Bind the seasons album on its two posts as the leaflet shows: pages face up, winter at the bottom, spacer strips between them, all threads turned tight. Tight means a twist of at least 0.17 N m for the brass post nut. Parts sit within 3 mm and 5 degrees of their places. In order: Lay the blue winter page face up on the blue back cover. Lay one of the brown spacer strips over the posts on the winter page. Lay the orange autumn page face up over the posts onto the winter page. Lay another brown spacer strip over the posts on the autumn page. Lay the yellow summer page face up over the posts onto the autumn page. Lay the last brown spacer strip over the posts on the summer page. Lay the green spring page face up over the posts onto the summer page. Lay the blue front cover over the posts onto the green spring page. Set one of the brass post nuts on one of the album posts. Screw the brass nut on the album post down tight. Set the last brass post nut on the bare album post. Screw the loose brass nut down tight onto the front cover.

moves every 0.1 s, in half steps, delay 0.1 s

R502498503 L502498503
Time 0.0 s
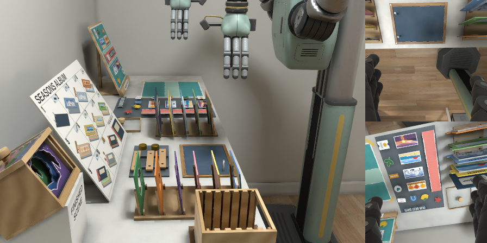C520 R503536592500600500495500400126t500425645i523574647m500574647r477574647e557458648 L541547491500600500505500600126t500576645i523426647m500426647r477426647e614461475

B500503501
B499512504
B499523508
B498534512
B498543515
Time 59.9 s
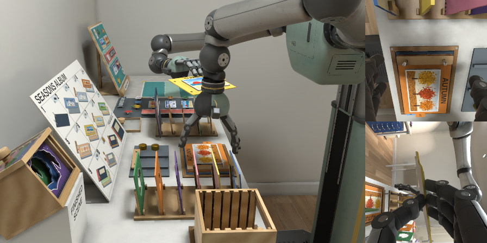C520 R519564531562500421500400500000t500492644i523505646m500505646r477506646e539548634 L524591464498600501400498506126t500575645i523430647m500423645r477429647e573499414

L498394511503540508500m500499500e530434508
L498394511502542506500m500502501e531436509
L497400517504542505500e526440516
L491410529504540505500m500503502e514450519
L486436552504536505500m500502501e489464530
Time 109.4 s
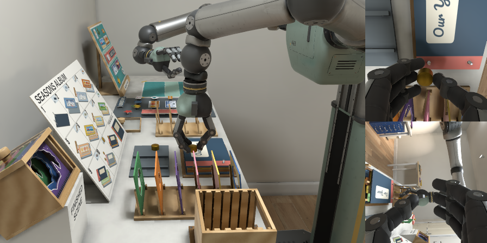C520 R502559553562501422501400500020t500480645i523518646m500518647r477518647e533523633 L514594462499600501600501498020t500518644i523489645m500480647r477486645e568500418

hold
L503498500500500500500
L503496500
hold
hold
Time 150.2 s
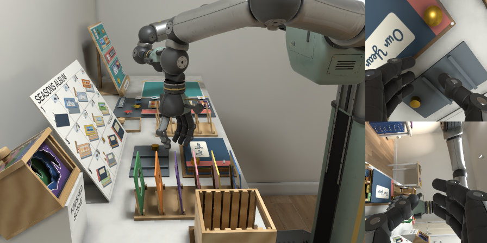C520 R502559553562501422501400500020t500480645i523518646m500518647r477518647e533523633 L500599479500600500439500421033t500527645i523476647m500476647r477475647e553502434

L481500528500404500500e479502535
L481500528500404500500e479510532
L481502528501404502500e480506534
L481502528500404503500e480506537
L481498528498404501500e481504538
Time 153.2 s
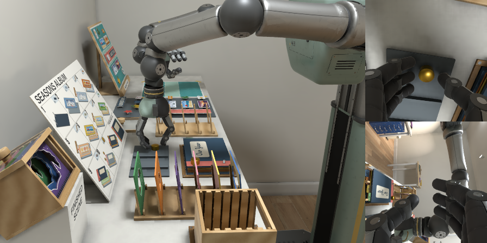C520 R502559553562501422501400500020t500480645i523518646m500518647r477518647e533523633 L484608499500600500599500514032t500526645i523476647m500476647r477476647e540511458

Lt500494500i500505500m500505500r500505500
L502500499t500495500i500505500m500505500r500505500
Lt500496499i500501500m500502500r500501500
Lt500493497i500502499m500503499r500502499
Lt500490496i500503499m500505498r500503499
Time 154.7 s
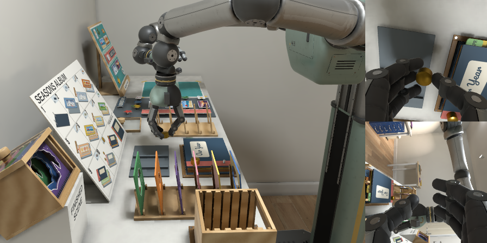C520 R502559553562501422501400500020t500480645i523518646m500518647r477518647e533523633 L495596491499600500599501511020t500517644i523487645m500479647r477487645e547502444

L583480440500506497500
L581490441499506498500
L581494441500506500500
L582498439500508500500
L583500440499508498500
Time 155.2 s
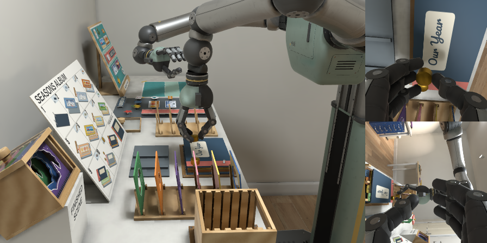C520 R502559553562501422501400500020t500480645i523518646m500518647r477518647e533523633 L517592475499600500600501505020t500517644i523487645m500479647r477487645e563497423

L573504447499506498500t500494499m500512496e558506451
L557508459
L535512477499502498500
L517510490
L506504498
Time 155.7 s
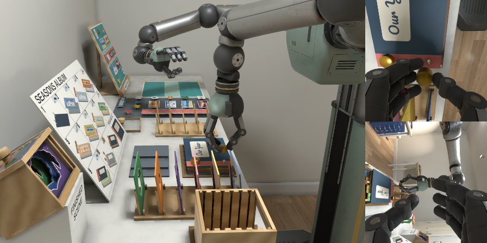C520 R502559553562501422501400500020t500480645i523518646m500518647r477518647e533523633 L534595463499600500600501500020t500517645i523487645m500479647r477487645e578500410

hold
L501498502
hold
Lr500501500
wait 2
L501498504t500494498
Lm500511497
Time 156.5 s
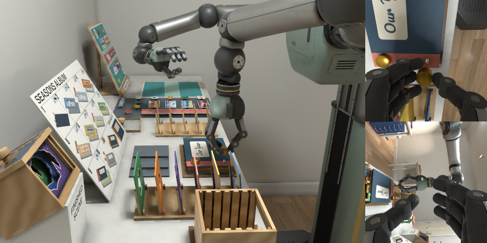C520 R502559553562501422501400500020t500480645i523518646m500518647r477518647e533523633 L535595462500600500600500500020t500517645i523487645m500479647r477488645e579500410

Lr500499500
Lt500495498
Lm500510497
L503502500
L504506502501498502500t500494498m500511496
L505508504t500493498m500512496r500501500
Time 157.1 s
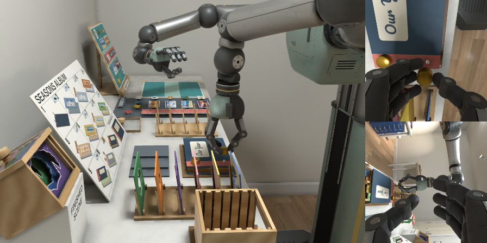C520 R502559553562501422501400500020t500480645i523518646m500518647r477518647e533523633 L535596463500600500600500500020t500518645i523487645m500480647r477487645e578501410

L506508505500498500500t500492497i500501500
L505508506500498500500
L504508505500496500500
L504508505t500493498
L504510505500498500500
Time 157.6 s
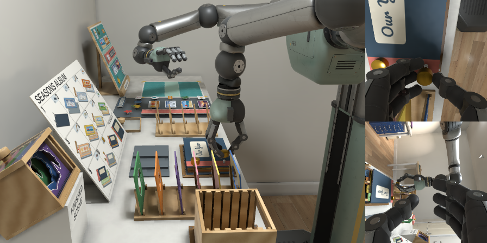C520 R502559553562501422501400500020t500480645i523518646m500518647r477518647e533523633 L535598464500600500600500503020t500517645i523488645m500480647r477488645e578502410

L504510505500498500500
L504508505i500499500m500510497
L504508502500498500500t500494498
L503508500t500495498m500509497r500499500
L503508500
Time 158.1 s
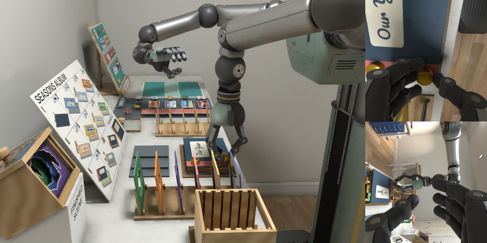C520 R502559553562501422501400500020t500480645i523518646m500518647r477518647e533523633 L536601465500600500600500505020t500518645i523488645m500480647r477488645e576503411

L503508500m500510497
L503508500t500494498
Lt500492497i500501500m500512496r500501500
L503498500
hold
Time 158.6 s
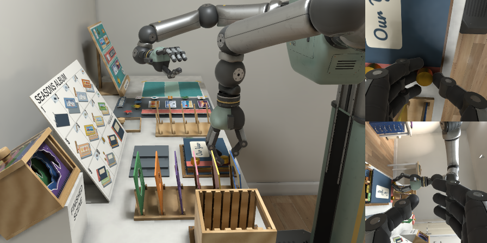C520 R502559553562501422501400500020t500480645i523518646m500518647r477518647e533523633 L536603465500600500600500505020t500517645i523488645m500480647r477487645e576505411

hold
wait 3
L502498499500550500500
L502498499500600500500
L502498499500616500500e496490505
L500498497500618500500
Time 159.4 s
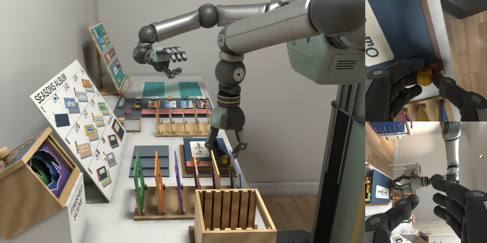C520 R502559553562501422501400500020t500480645i523518646m500518647r477518647e533523633 L536603464500600500591500458020t500517645i523488645m500480647r477488645e576505410

L499498498500620500500
L499498498500620500500e495490506
L500498500500618500500t500493498
L498498501500616500500
L498498501500620500500e493488507
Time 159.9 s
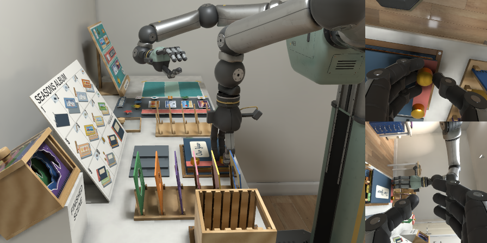C520 R502559553562501422501400500020t500480645i523518646m500518647r477518647e533523633 L535603464500600501502501400020t500518645i523488645m500480647r477488645e576502411

L500498503500620500500t500493498
L500498503500620500500i500499500m500510497
L500498503500620500500t500494498r500499500e491488511
L501498504500618500500m500509497e494500505
L501498504500618500500
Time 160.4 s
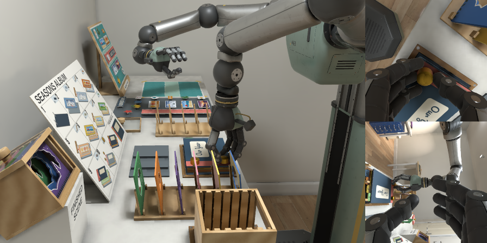C520 R502559553562501422501400500020t500480645i523518646m500518647r477518647e533523633 L534603464500600501411500455020t500518645i523487645m500480647r477488645e575499413

L502500503500618500500m500510497
L502498503500620500500
L504498505500618500500t500493498m500511497r500501500
L504498505500618500500i500501500e496508501
L505498504500620500500
